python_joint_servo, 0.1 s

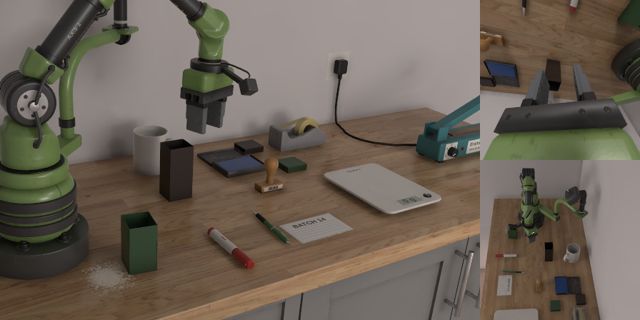R joints -44 31 98 -16 62 47, 232 222 197, -3 -2 -100, -35 -94 3, 44. Camera 515 -860 580, -18 91 -38, 97 22 6
arm.servo_j([-0.761, 0.548, 1.707, -0.284, 1.077, 0.825])
arm.gripper.move(0.044)

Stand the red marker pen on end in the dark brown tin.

arm.servo_j([-0.631, 0.719, 1.840, -0.179, 0.697, 1.045])
